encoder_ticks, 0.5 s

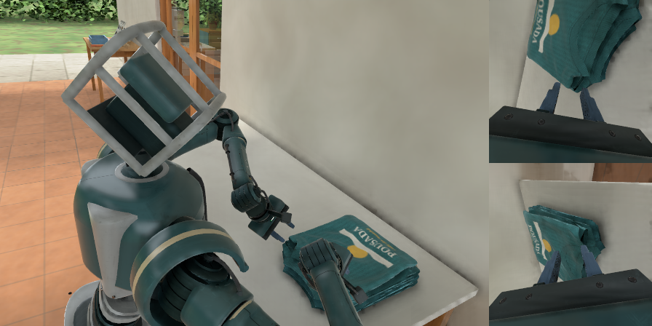R joints 63 65 -71 137 -135 69 144, 441 -188 146, 63 21 -75, -70 -27 -67, 39. L joints 100 17 -108 126 49 -89 34, 423 24 144, 68 0 -74, -72 -17 -67, 39. Torso joints 367. Base. Camera -84 -600 757, 44 78 -45, 88 -47 6
2768,2793,1243,3604,512,2829,3688,39,3181,2244,825,3480,2602,1037,2436,39,367,0,0,2048

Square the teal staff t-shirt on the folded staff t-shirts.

2708,2798,1232,3617,402,2803,3829,33,3176,2232,767,3484,2519,1064,2388,33,367,0,0,2048
